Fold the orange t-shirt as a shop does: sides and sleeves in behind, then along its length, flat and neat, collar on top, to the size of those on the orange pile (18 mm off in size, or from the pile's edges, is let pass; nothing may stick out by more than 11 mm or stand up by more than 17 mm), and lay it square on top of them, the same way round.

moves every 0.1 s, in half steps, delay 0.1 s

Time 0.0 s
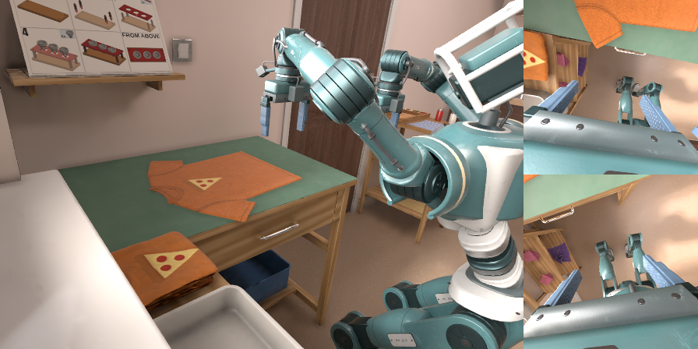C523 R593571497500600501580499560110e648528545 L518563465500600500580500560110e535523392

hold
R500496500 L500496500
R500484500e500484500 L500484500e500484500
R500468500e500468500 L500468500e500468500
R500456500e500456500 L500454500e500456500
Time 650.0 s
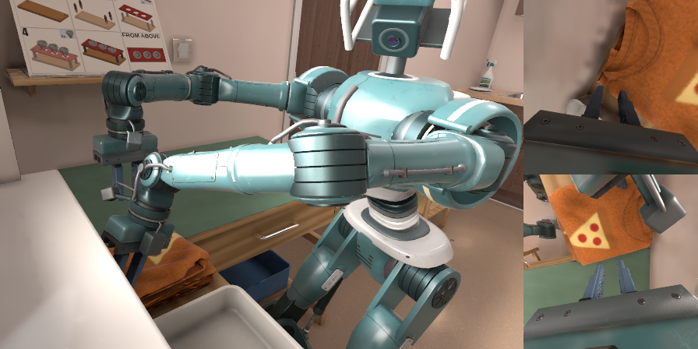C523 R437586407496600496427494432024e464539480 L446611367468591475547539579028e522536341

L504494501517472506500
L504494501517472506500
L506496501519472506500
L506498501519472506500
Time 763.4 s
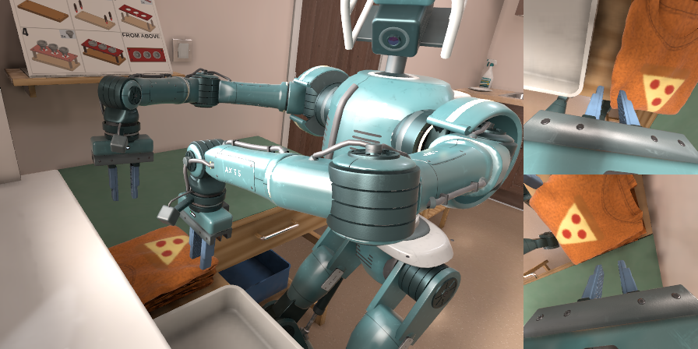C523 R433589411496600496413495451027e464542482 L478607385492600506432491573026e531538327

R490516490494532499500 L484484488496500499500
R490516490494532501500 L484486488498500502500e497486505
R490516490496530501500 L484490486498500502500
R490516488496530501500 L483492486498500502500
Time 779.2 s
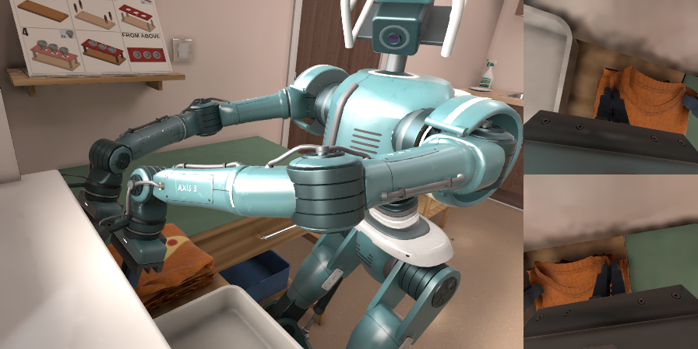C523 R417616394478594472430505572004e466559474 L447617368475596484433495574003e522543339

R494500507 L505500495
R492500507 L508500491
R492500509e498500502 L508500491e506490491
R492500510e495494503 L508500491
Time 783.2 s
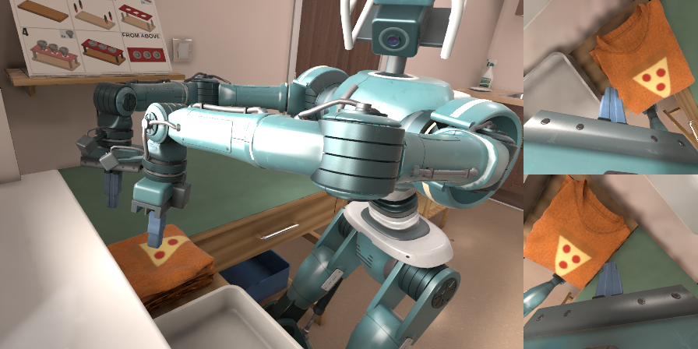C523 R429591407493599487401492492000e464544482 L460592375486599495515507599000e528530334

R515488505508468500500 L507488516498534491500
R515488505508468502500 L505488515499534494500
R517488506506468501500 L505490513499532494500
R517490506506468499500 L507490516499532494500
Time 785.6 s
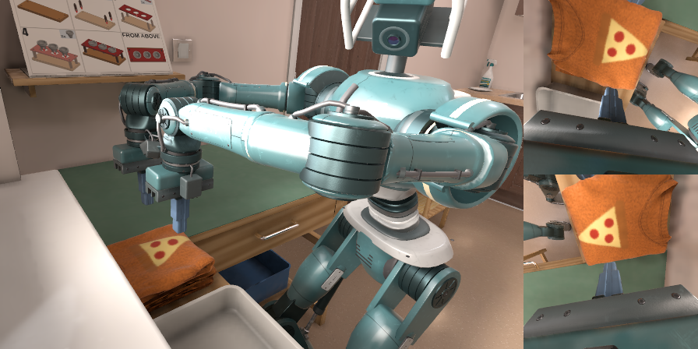C523 R446593413501600496427498432000e464544487 L469593388495600501573503568000e525531337

R537536510495500493500 L526534520507500504500
R535532508495500493500 L525534518507500504500
R531530507495500493500 L521532515507500504500e509512486
R529530506497500495500 L519530514507500504500
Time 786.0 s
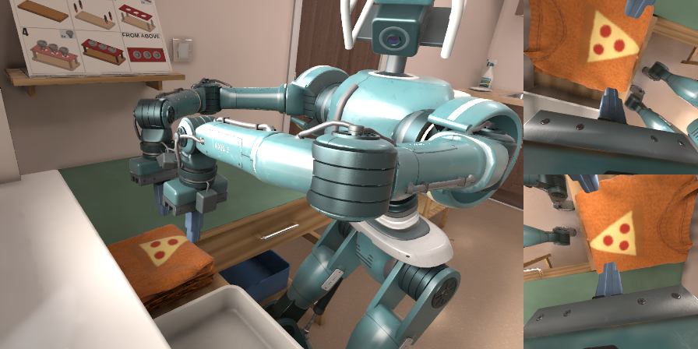C523 R454600415506599492427499432000e465548492 L474601392492599507573501569000e527535333

R528528504497500495500e503508515 L517528514505502503500
R528526502497500495500 L518526512503500503500
R526524502 L516524512503500503500
R526524502497500497500 L516522512
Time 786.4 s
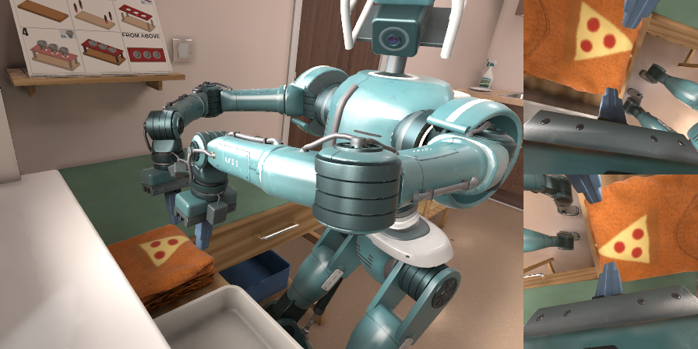C523 R460606416509599490427500432000e465551495 L478606395490599510573500569000e528538331

R520520500497500497500 L512522509503500503500
R512520501 L509520506
R506520499498500498500 L503520503502500502500
R504518501 L502518502
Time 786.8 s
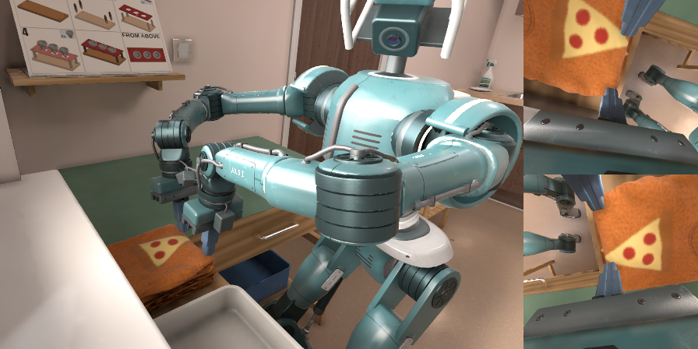C523 R464610416511599488427500432000e466554496 L480611397488599512573500568000e529541330

R502518502 L500518500
R500518500 L500518500
R498518498 L500518500
R498516500 L500516500
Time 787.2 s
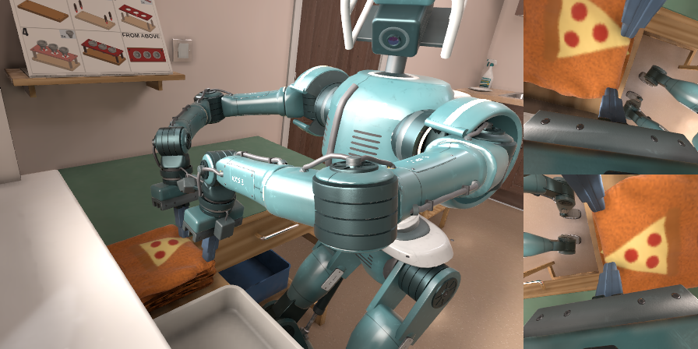C523 R464614416512599488427500432000e466556497 L481615397488598513573500568000e529543330

R500514500 L500514500
R500512500 L500512500
R500510500 L498510500
R500508500 L498508500
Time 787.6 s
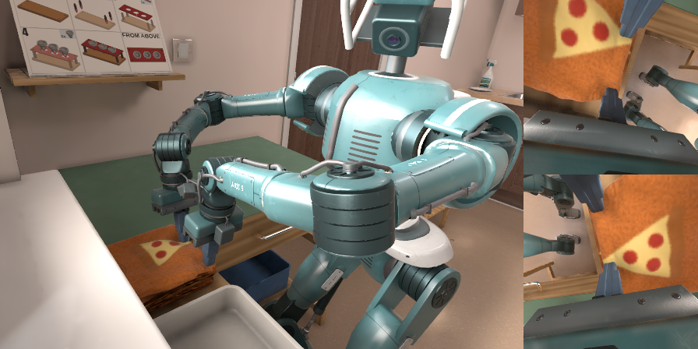C523 R464617416512599488427500432000e466557496 L481618397488598513573500568000e528545331

R500506500 L500506500
hold
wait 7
R500508500 L500506498
R500512500498498500500 L500510498
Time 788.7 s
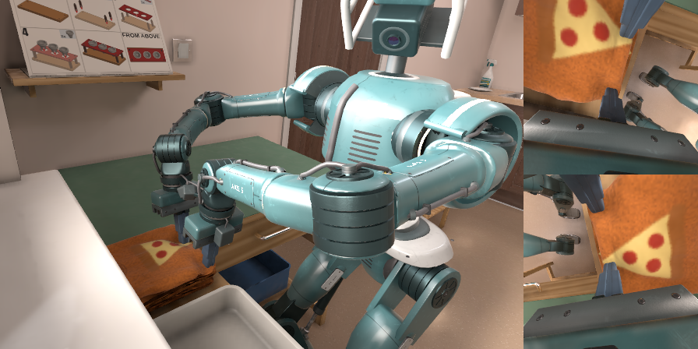C523 R464618416511599488427500432000e466558496 L480618397488598513573500568000e528545331

L500510498500500498500
hold
hold
hold
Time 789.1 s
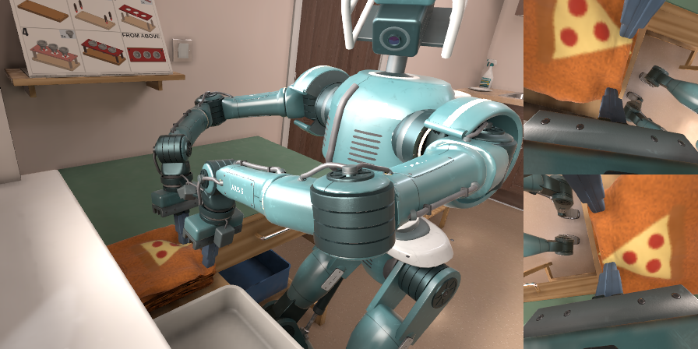C523 R464618416511598487427499431000e467558497 L480619397488598513573500568000e528546331

hold
R500504502 L500504498
R500498502 L500498498
R500492502502502498500 L500490498
R500484502 L498484500
R500480502 L498480502e498482500
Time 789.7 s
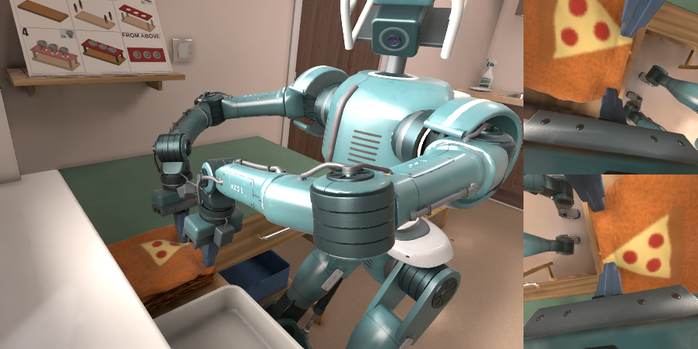C523 R464617416512598487427500432000e466558497 L481618397488598513573500568000e529545331

R497478503500500498500 L497478503
R492482509 L492482509
R487486514 L487486514
R483490521 L484490519
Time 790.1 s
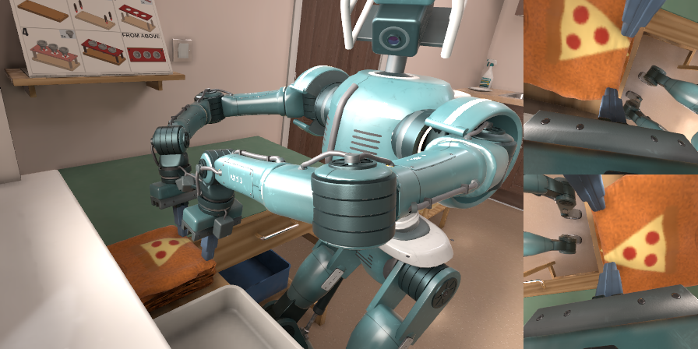C523 R463613417513598488427501432000e466556498 L480614398488599513573500568000e528542331

R481492522 L483492523
R484496519 L484496519
R487500514 L487500514
L492500507
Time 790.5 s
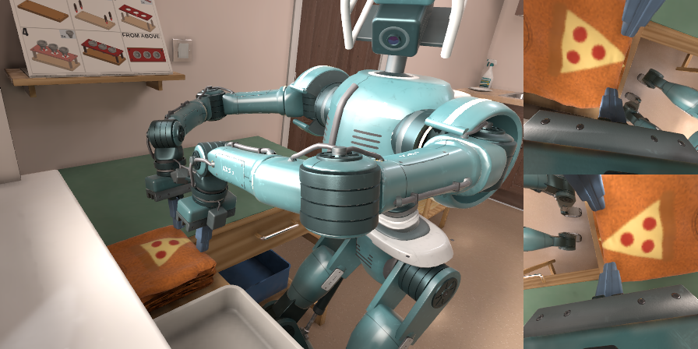C523 R460611421513598488427501432000e467555501 L476612402489599513573500568000e525542335

R498500502 L497500503
hold
hold
R500506500 L500506500
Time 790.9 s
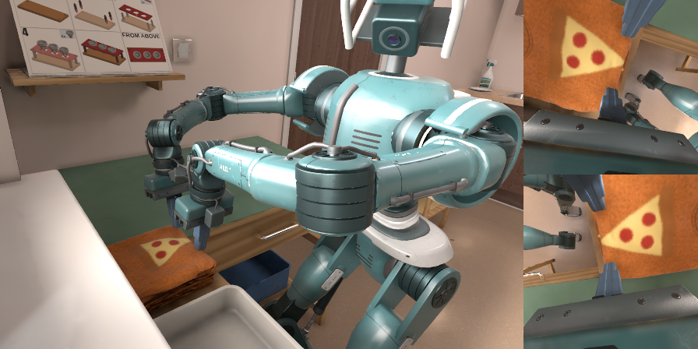C523 R459611422513598488427501432000e467555502 L475612403489599513573500568000e524542337

R500510500 L500510500
R502518500 L500518500
R502522500500500502500 L502522500
R502524502 L502524502
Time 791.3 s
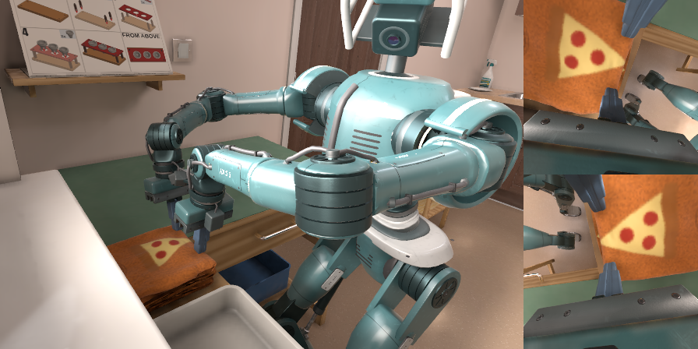C523 R459614422513598488427501432000e467556502 L475615403489599513573500568000e524543337

R500522502 L502524502
R500520500 L500520502
R500516500 L500516500
L502510500500500500500
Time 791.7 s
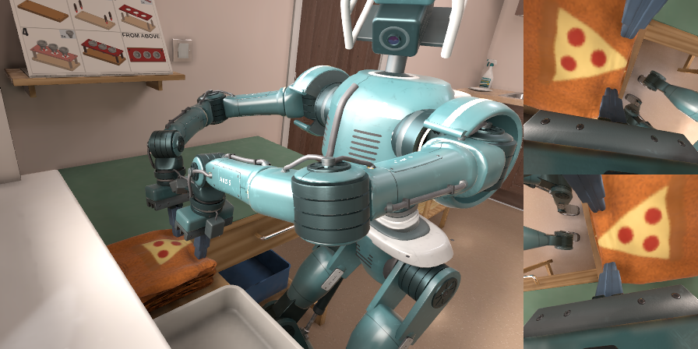C523 R459618422512598487427500432000e468558502 L475618403488598513573500568000e524546337

R500508500500500500500 L502510500
hold
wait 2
R502502502 L500506500
R502498502 L502500500
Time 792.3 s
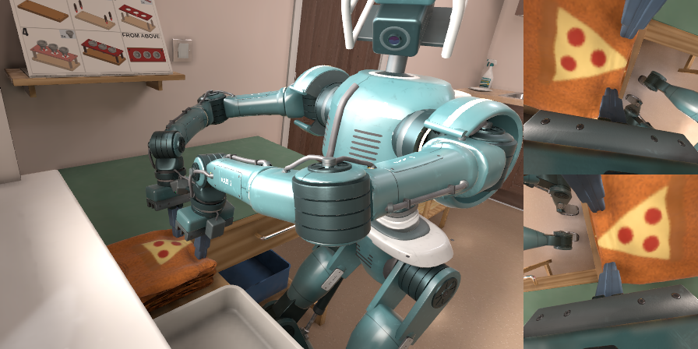C523 R459618422511599487427499432000e468558502 L475618403488598513573501568000e524546337

R500490502 L502494500
R500484502e497486497 L500486500
R500480502 L500482502e498482502
R497480503500500498500 L497482503
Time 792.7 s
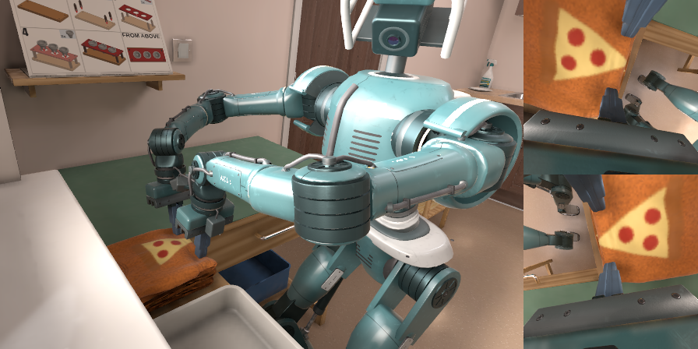C523 R459616423512599487427500432000e468557502 L475617403488598513573500568000e524545337

R494484507499500496500 L492484509502500500500
R490488510497500495500 L486488516503500503500
R485494513495500497500 L483494521505500505500
R484496517495500497500 L481498522
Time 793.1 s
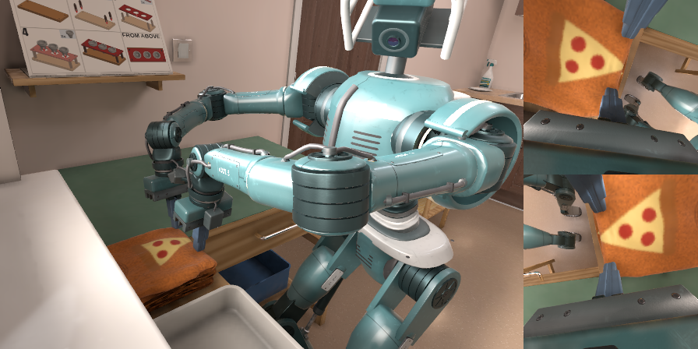C523 R458612424514598486427501432000e468555504 L474614405487598514573500568000e523543338

R486498516 L482498519503500503500
R490500510498500498500 L486498516
hold
hold
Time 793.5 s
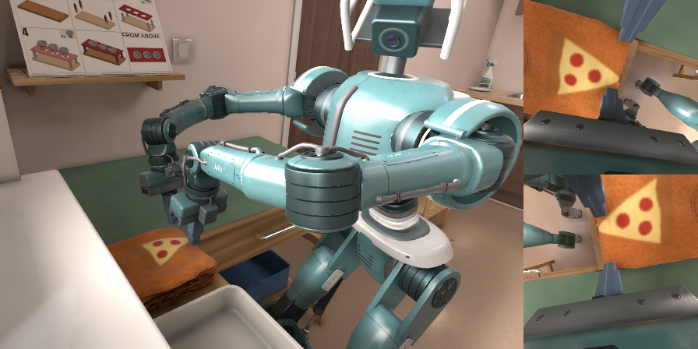C523 R455612427516597484427500432000e469555507 L470613409485598516573500568000e522544341

hold
R500504500 L500506500
R500510500 L500510500
R500516500 L500516502
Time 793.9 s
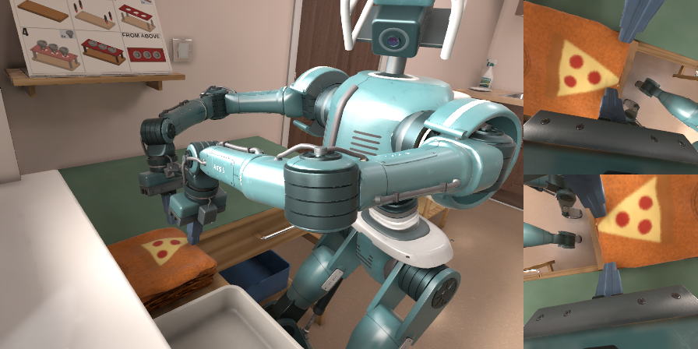C523 R455613427516597484427500432000e469555507 L470614409485598516573500568000e521544341

R500520500 L500518502
R500522500 L500520500500498502500
R500520500 L498520500
R500516500500498502500 L500518500
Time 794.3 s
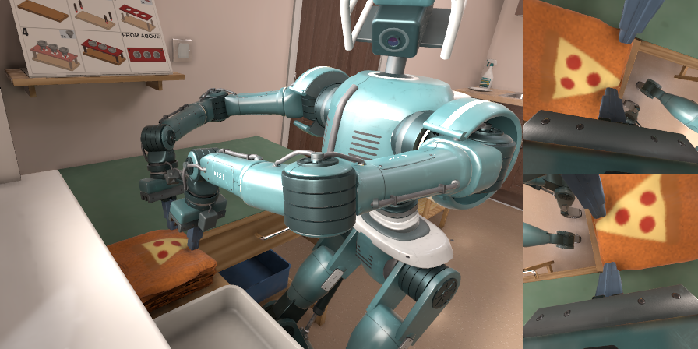C523 R455617427516597484427501432000e469557507 L470617410484597516573500569000e521546342

R500512500 L500512500
R500508500 L500508500
hold
hold
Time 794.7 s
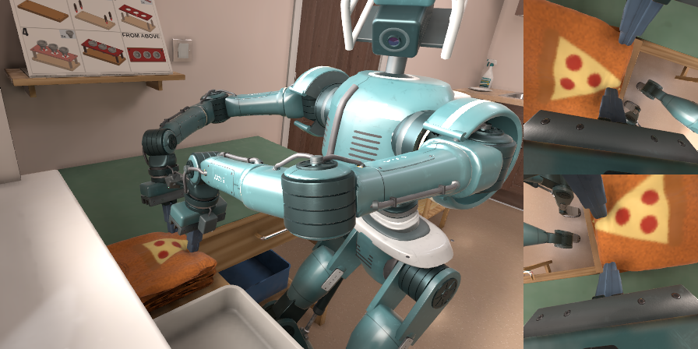C523 R455619427515597484428500431000e469558507 L470619410484597516572501569000e521547342

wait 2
R500498500 L500504498
R500492500 L500500498
R498486500 L500492498
R498480500500502500500 L500486498500502498500
R498476500 L500480498
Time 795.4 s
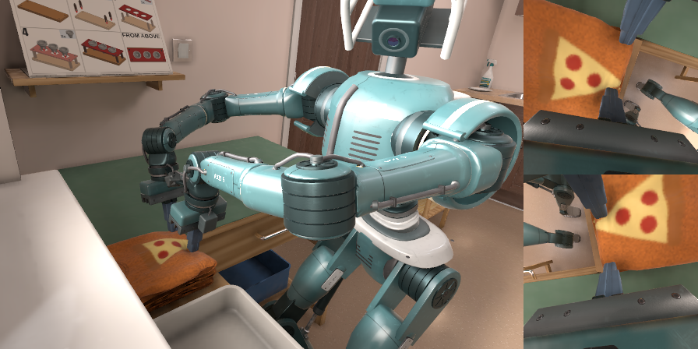C523 R455617427515598484428500431000e469558507 L470618410484597516572500569000e521547342

R498476500 L501478496
R498478498502500500500 L501480494
R495482495 L502482490498500498500
R488484487503500503500e492486480 L501484478497500495500
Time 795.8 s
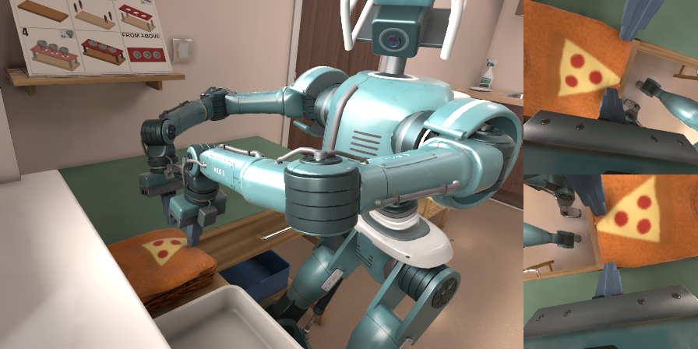C523 R454612427515598484427500432000e469556507 L470614409485597516573500568000e522545341

R481488484505500503500e490486471 L497486465495500495500
R474490476505500505500e489490465 L497488456495500495500
R471492473505500505500e490490463 L498492453495500495500
R473494474505500505500e490490461 L494494452495500495500
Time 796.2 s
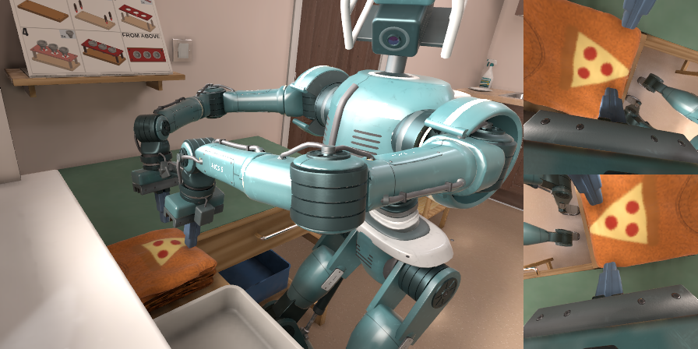C523 R451609423513598487427500432000e467553501 L470611402488598513573499568000e523543338

R474496476505500505500e492496461 L495496456495500495500
R476500480505500505500 L494500462495500495500
R476504480505500505500 L493504464495500497500
R478508481 L493508464495500497500
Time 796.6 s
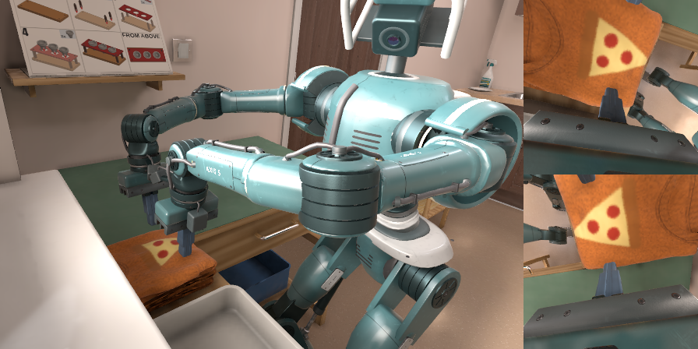C523 R445608418509599491427500432000e465552494 L469610393492599510573499568000e525542335

R479508481503500505500 L493508466497500495500
R483508484503500505500 L494508470497500495500
R484508486503500503500 L495508476497500497500e500498500
R488508491 L496508483e500494500
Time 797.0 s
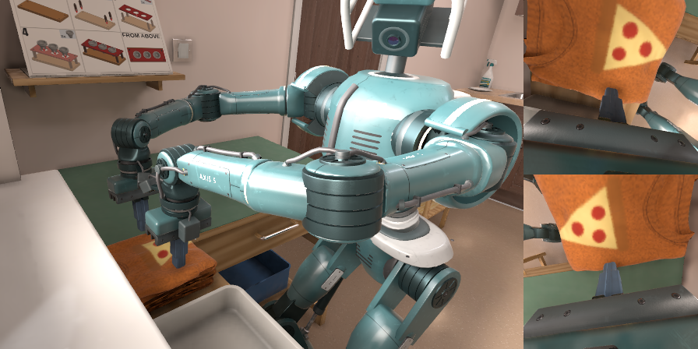C523 R440610415506600494427500432000e464552487 L467612386495600507573499568000e526543334

R491506494502500502500 L496506489498500500500e500496500
L499504494e500500500
Le500500500
hold
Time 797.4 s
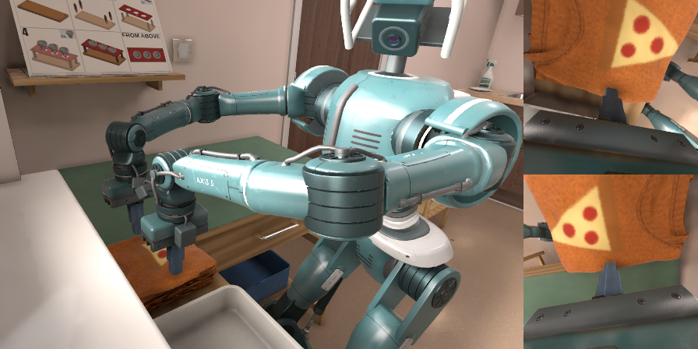C523 R439611413505600495427500432000e464553484 L467613383495600506573500568000e526542334

hold
R500506500 L500504500
R500512500 L500508500
R500516500 L500514500
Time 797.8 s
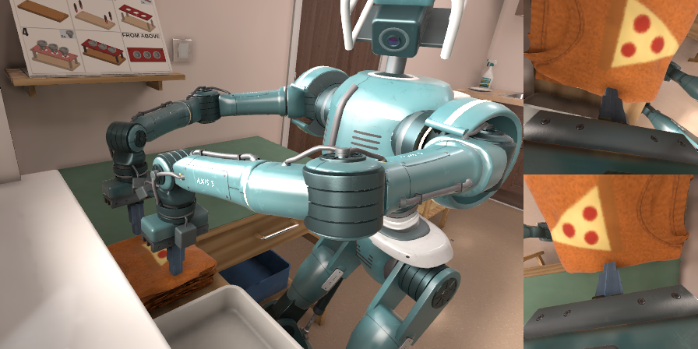C523 R439612413505600495427500432000e464553485 L467613383495600506573500568000e526542334

R500520500 L500516500
R500522500 L500518500
R500522500 L498518500
R500516500 L500516500
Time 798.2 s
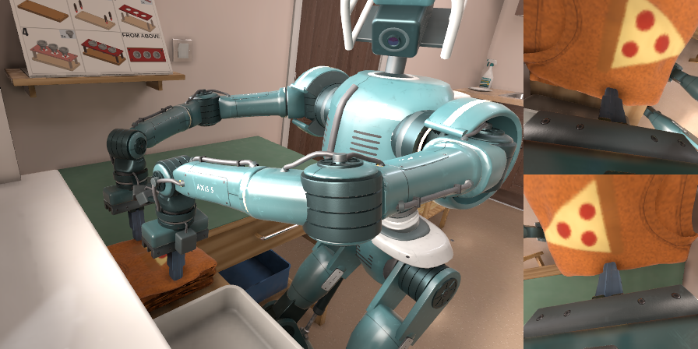C523 R439616413505600495427500432000e465555484 L467616383495600506573500568000e526544334

R500512500 L500510500
R500508500 L500506500
hold
hold
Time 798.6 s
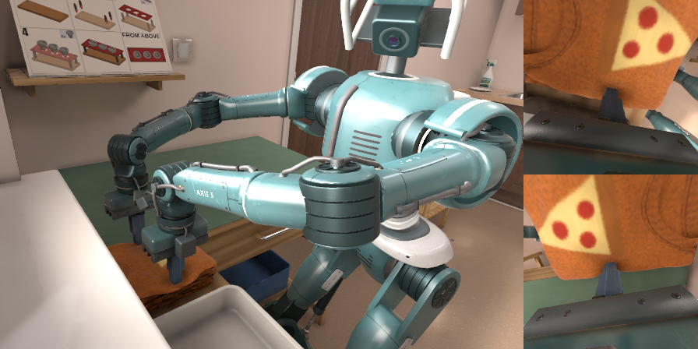C523 R439618413505600495427500432000e465556484 L467618383495600506573500568000e526545334

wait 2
R500500500 L500500500
R500496500 L500496500
R500490498 L500492500498500500500
R500484498 L500486500
R500478498 L500478500
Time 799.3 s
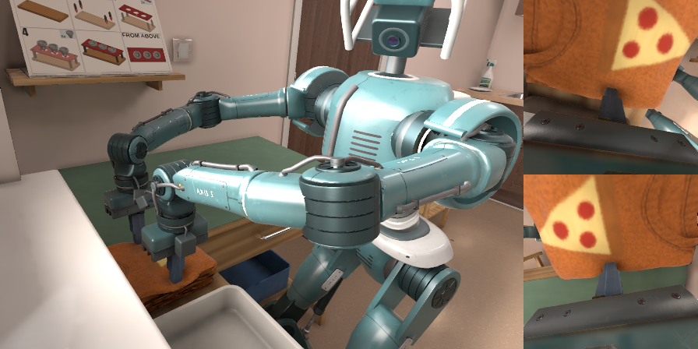C523 R439617413505600495427500432000e465556484 L467618383495600505573500568000e526545334

R500474500 L500474500
R500470500502500502500 L500472502498498500500
R502466500e498478502 L500470502
R502466500502500502500e498476502 L499466504498500500500
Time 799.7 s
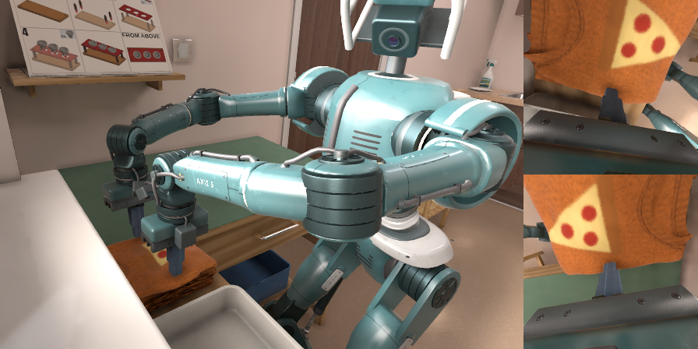C523 R439612413504600495427500432000e464553484 L467613383496600504573500569000e526542334

R502464500501500504500 L500464502496500499500
R502464500 L501464504
R502460500501500504500 L499462506496500499500
R504460501 L499460506
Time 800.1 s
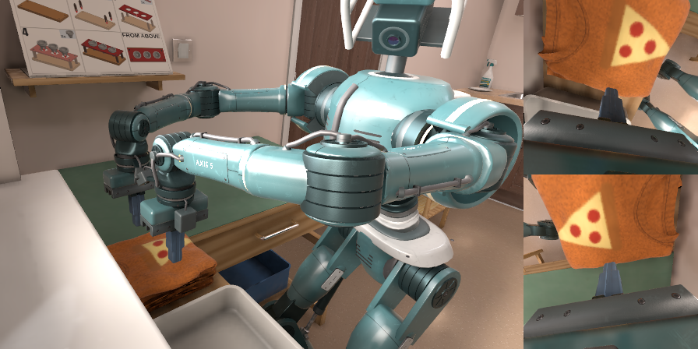C523 R439604413502600496427499432000e464549485 L466605384496600502573502569000e525538335

R504458501502500502500 L499456506496500499500
R504456501502500502500 L500456508497500497500
R506454501501500504500 L500454508497500497500
R505458503 L498460508496500499500e497470514
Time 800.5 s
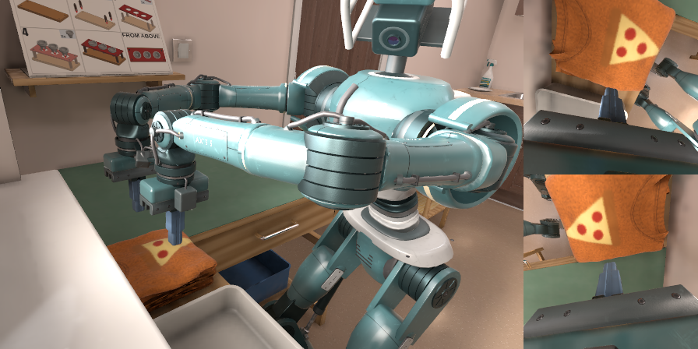C523 R440595413500600497427498432000e464545485 L466596385497600499573503569000e525533337

R503466503502500502500 L499464506
R502474500 L499474504498500500500
R502480498 L502482502
L500490502
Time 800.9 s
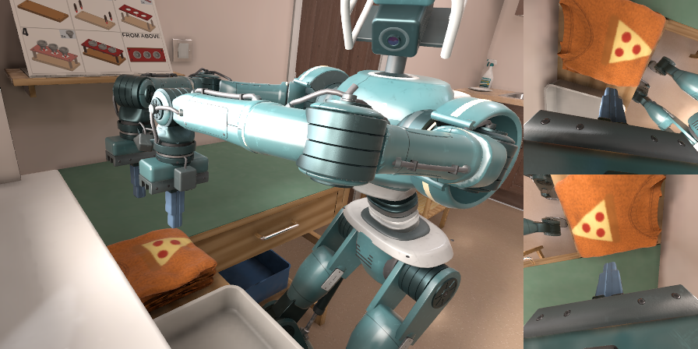C523 R441588413497600498427497432000e464542486 L466589386497600497573504569000e524528339

hold
hold
hold
R504506499 L502506502
R511512498497500497500 L503512505503500503500
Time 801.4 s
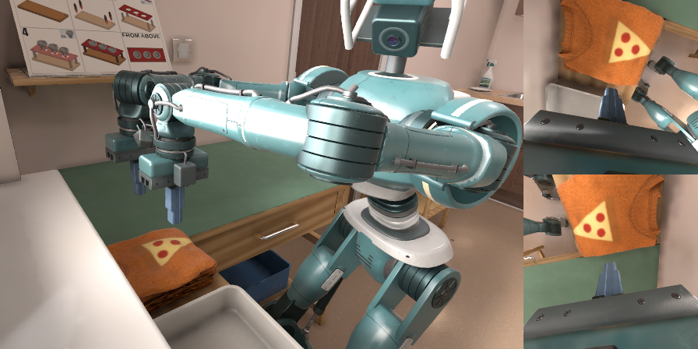C523 R441586413497600498427497432000e464541485 L466587387497600497573504569000e524528339

R515520497495500495500 L505520507505500503500
R520524494493500492500e500510508 L504526509507500506500
R524530493494500490500 L506532511511500506500
R526534493492500488500 L506534511512500509500
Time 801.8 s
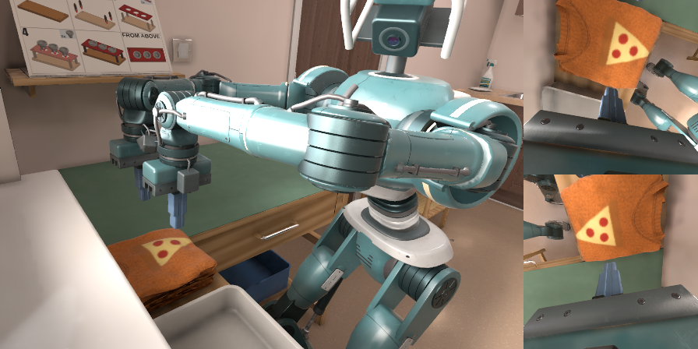C523 R444590413501600495427497432000e464543487 L467591388495600501573503569000e525530338

R528536492490498488500 L506536511512500509500
R526536491490498488500 L506536511512502509500
R524534491490500488500 L506534510513502507500
R522530492492500490500 L506532510511500506500
